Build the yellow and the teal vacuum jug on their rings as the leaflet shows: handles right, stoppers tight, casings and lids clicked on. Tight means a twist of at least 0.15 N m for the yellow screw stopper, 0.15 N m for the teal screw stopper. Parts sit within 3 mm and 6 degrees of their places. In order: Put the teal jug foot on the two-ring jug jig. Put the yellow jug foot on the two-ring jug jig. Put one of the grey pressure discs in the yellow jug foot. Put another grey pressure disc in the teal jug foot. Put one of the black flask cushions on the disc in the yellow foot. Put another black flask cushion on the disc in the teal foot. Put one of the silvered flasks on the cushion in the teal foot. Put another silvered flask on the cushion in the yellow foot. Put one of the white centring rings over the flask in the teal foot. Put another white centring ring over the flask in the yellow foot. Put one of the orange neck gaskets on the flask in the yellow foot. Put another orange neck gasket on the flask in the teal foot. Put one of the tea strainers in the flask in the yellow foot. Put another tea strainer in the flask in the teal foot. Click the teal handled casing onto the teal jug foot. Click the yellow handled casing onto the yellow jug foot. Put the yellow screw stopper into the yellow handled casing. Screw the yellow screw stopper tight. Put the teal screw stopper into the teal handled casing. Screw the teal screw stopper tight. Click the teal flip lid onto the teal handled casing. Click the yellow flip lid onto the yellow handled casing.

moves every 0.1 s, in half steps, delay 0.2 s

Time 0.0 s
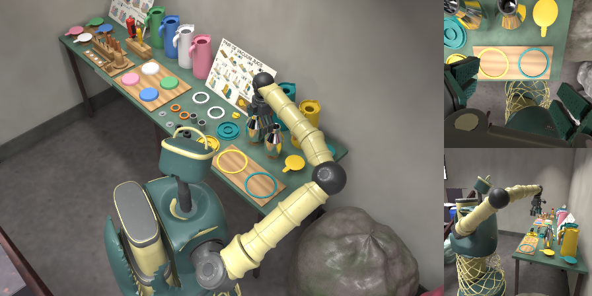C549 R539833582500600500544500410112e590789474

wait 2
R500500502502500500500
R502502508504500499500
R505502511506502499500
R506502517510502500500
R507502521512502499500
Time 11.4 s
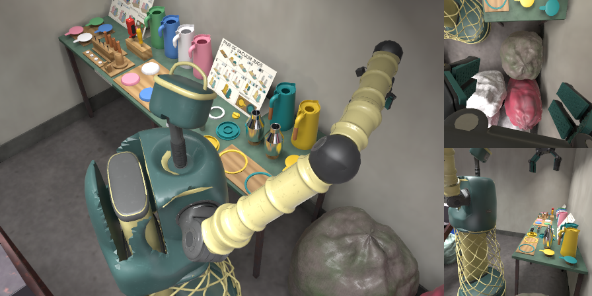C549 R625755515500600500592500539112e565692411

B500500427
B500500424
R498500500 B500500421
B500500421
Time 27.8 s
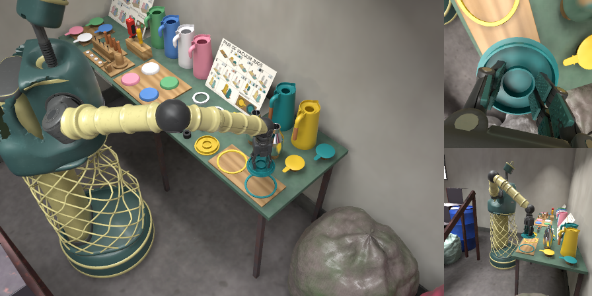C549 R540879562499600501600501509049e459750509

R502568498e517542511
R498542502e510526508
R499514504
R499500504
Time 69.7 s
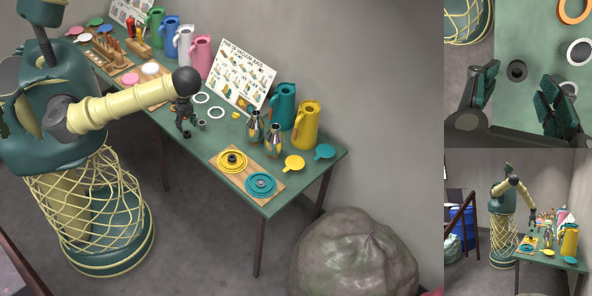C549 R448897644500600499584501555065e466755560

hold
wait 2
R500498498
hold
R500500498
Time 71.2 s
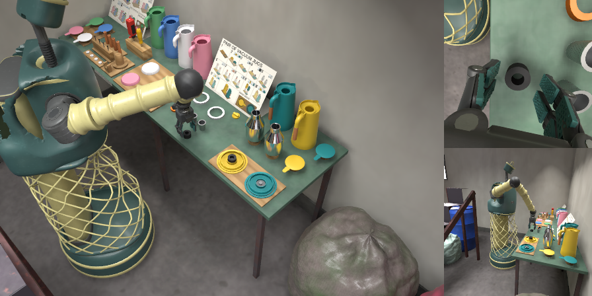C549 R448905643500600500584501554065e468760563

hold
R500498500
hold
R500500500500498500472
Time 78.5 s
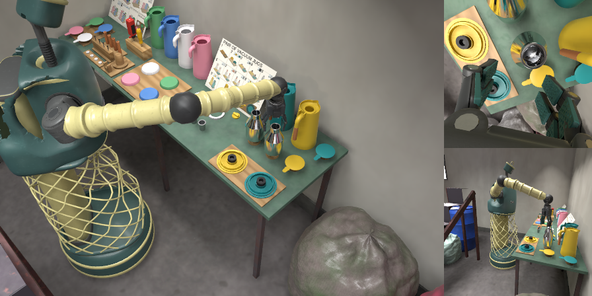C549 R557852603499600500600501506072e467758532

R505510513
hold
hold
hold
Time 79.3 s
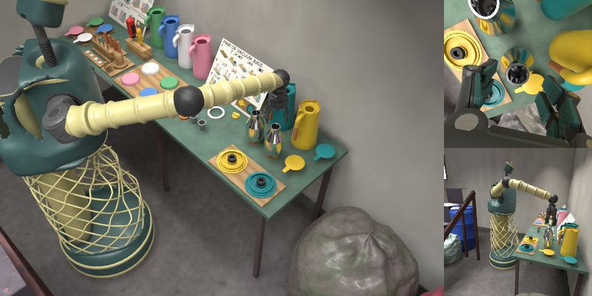C549 R560853611500600500600500506072e469761541

R501554496e507534496
R500544500
R498532500
R498514500
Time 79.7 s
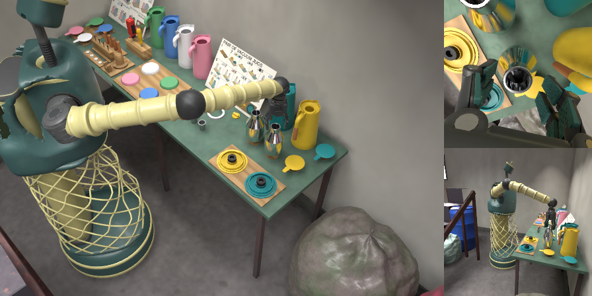C549 R560863610500600500600500506072e470766541

R498504500
hold
hold
R500500502
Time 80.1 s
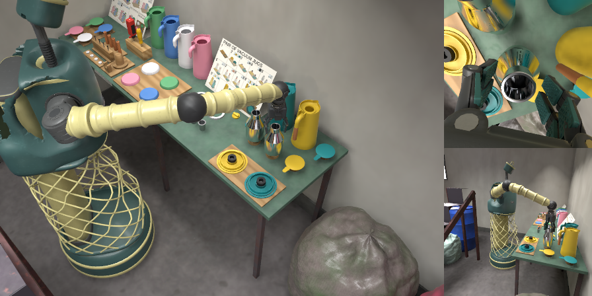C549 R560868610500600500600500506072e471769541

hold
R498500502500500500460
R498500500500500500460
R500498500500500500460
R500498500500500500460
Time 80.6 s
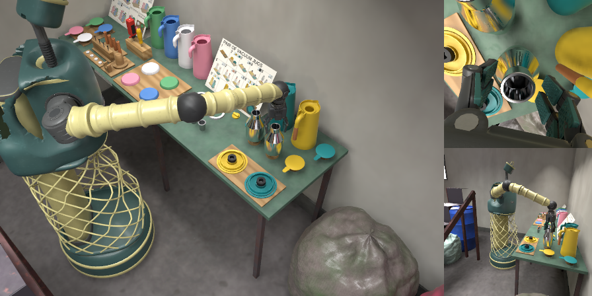C549 R560868610500600500600500506072e471769541

R500500500500500500490
R500498500500500500490
R500486500500500500490
R498464500
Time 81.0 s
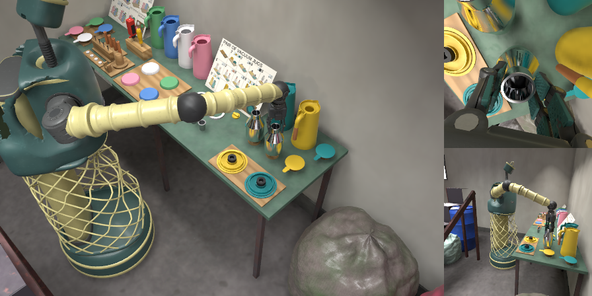C549 R560868610500600500600500506046e471769541

R493444487
R486436464
R477446440e483460432
R470466420
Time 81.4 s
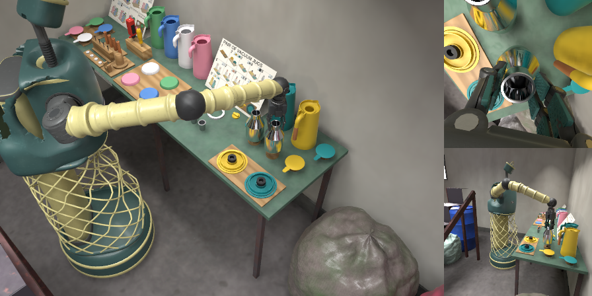C549 R559860608500600500600500506046e469764539

R469482413
R469486413
R467486413500500502500
R466486411e470484417
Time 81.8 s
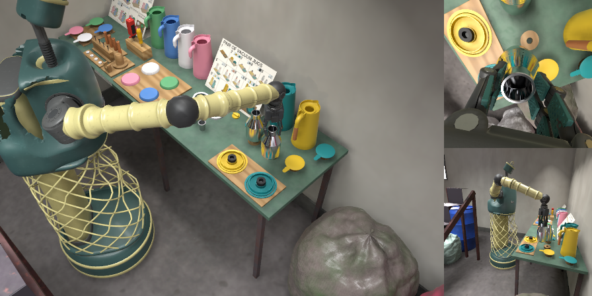C549 R553853591500600500600500506046e465756522

R466488409e467490415
R468490411
R474490426
R478490445
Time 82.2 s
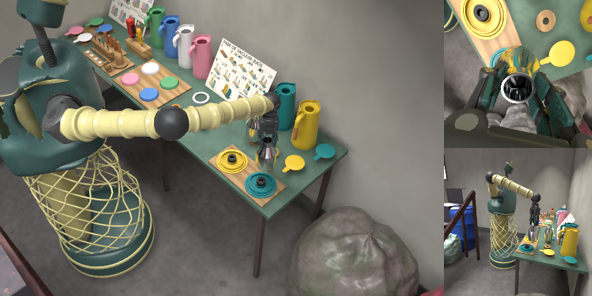C549 R545851571500600501600500506046e457751504

R485492468
R493496487
hold
hold
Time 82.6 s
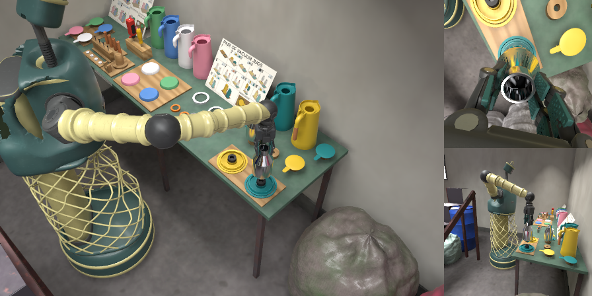C549 R542850560500600501600500506046e452749493

hold
hold
hold
R499496504
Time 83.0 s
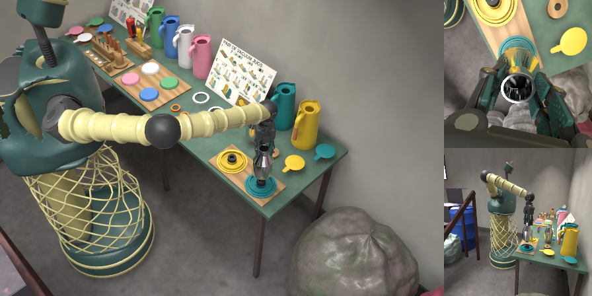C549 R542850560500600501600500506046e452749493

hold
R497496505
hold
hold
R502520498
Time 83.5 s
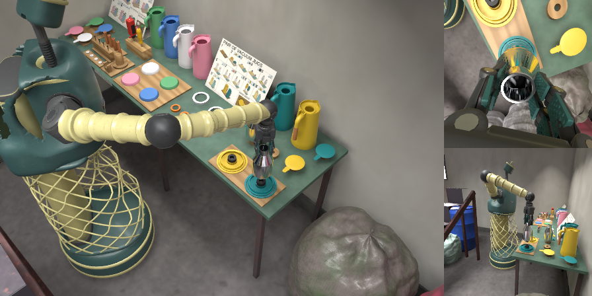C549 R541850560500600501600500506046e452749493

R501540496e510524500
R502546498e510526500
R502536498e509518502
R500526500e507512503
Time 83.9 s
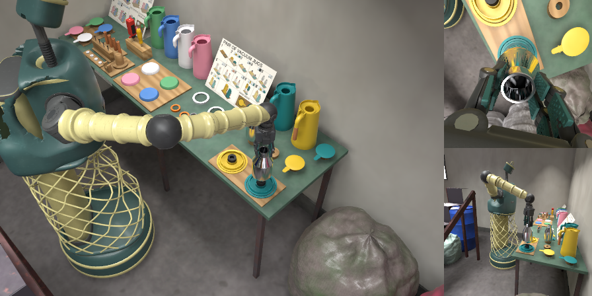C549 R542854560499600500600500506046e453751493

R498520498e504510501
R498510498e502506500
hold
R498504502
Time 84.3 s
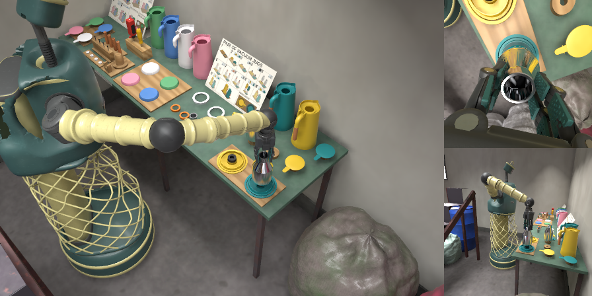C549 R542861560500600501600500506046e454755493

R498504500498500500500
hold
R500504498500500500526
hold
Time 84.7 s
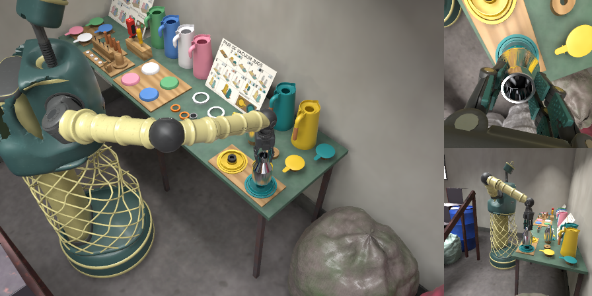C549 R542861560500600500600500506046e454755493

R500504500
R499500504
R499492504
R498468502
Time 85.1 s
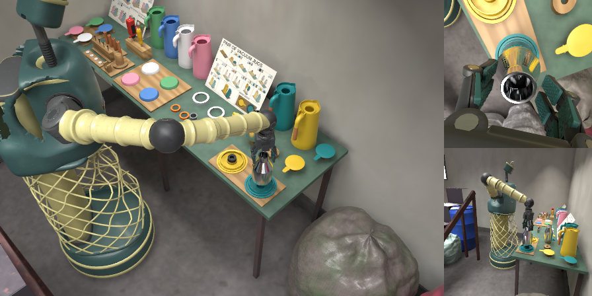C549 R542862559500600501600500506072e454755493

R499444506
R497434531e495470513
R495440562e504476530
R494468587e517484551
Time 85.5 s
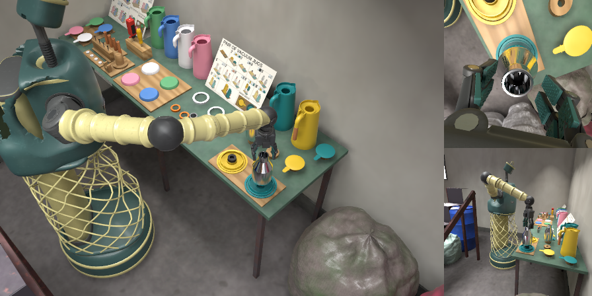C549 R542856560500600501600500506072e453752493

R494494604e525490568
R493506610e529498576
R494508612e526502574
R493508610e527504578
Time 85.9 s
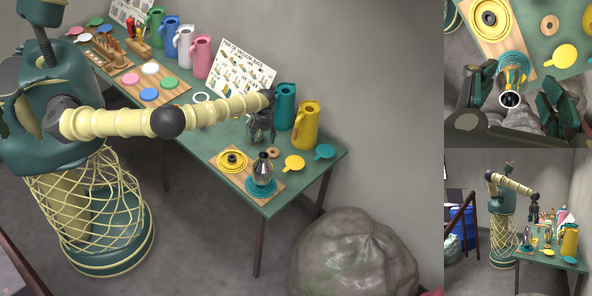C549 R541848577500600500600500506072e456748504

R493508610e524504581
R494510612e522510581
R492510612e520512584
R491508610e516512584
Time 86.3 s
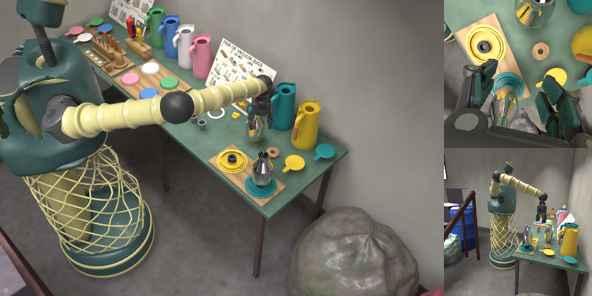C549 R539850602500600500600500506072e462748521

R492506604e514514581
R494506585
R496504564
R499502533
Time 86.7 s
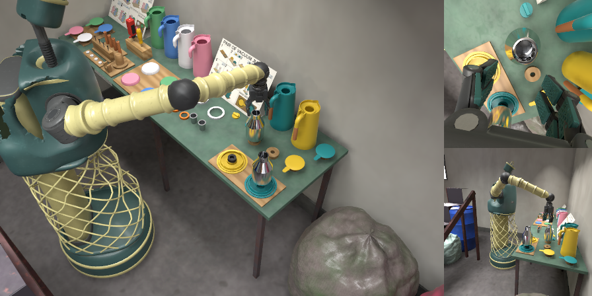C549 R538852625499600499600501506072e465751540

hold
hold
hold
hold
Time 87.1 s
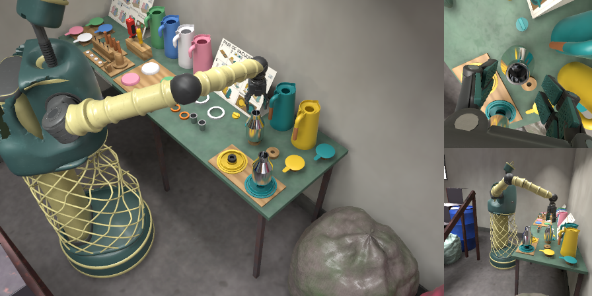C549 R537853634500600500600500506072e466752548

hold
R500500498
R499500496
hold
hold
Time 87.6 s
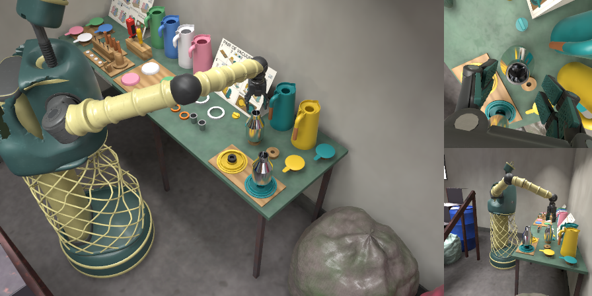C549 R537853634500600500600500506072e466752547

hold
R500520500
R500540500
R500552502
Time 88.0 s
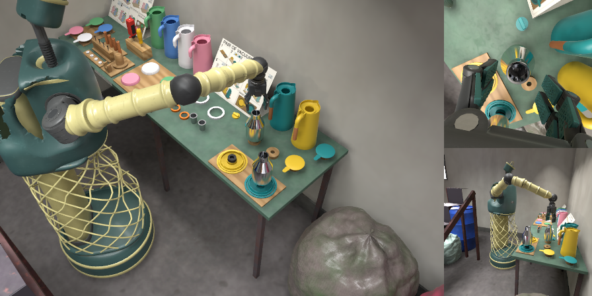C549 R537853634500600500600500506072e466752547

R500552502e511532504
R500544500
R500532500
R498516502
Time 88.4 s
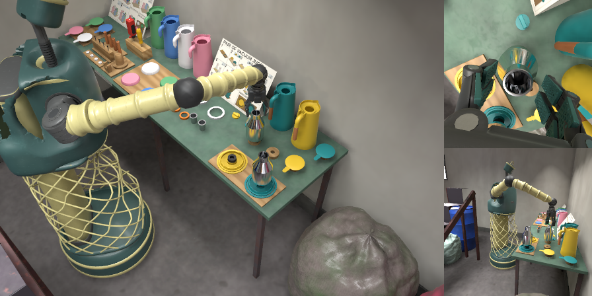C549 R537864634500600500600500506072e468758548

hold
hold
hold
R500500500500500500460
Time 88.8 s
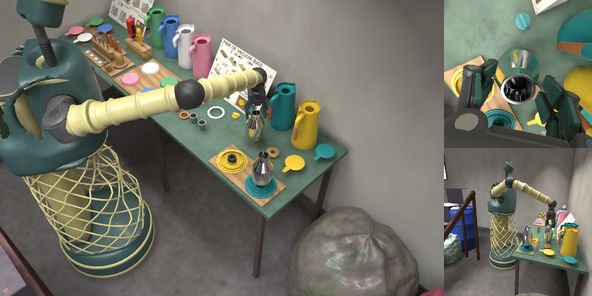C549 R537868634500600500600500506072e469760549

R500500500500500500460
R500500500500500500460
R500500500500500500460
R500496500500500500490
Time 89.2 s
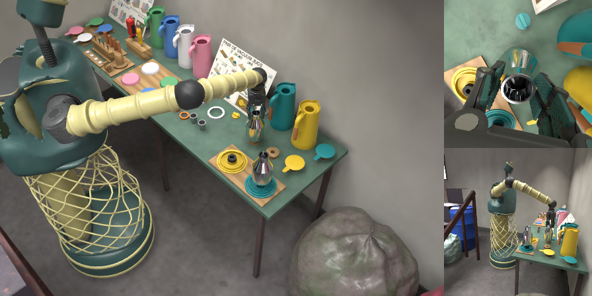C549 R537868634500600500600500506046e469760549

R500472500500500500490
R495446497500500500490
R478434474
R456440448e479446433
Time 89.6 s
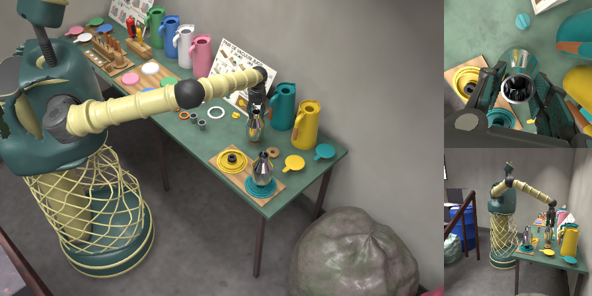C549 R538864634500600500600500506046e468759549

R444456430e475450413
R438476421e472456410
R438486421e471462414
R436486422e467466415
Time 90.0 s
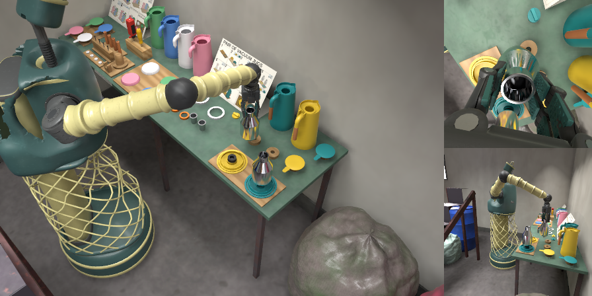C549 R528853622501600500600499506046e464747536

R436484422e466470417
R438486421
R449488435
R464492455
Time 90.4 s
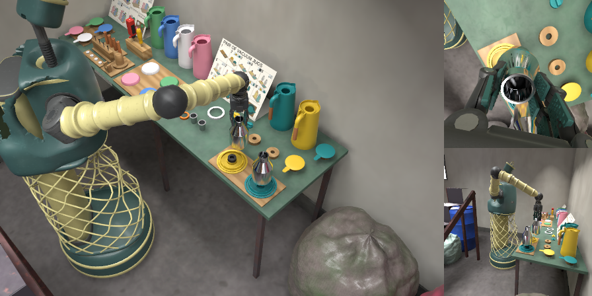C549 R514850605501600500600499506046e456739516

R481496478
hold
R498498500
hold
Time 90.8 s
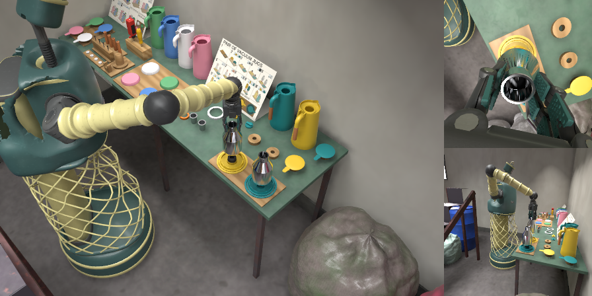C549 R507849596500600500600500506046e451736506

hold
hold
R501498504
hold
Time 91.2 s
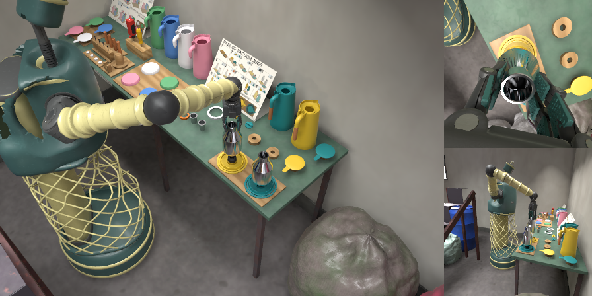C549 R507849596500600500600500506046e451736506

hold
hold
R498520500
R497542503e513522505
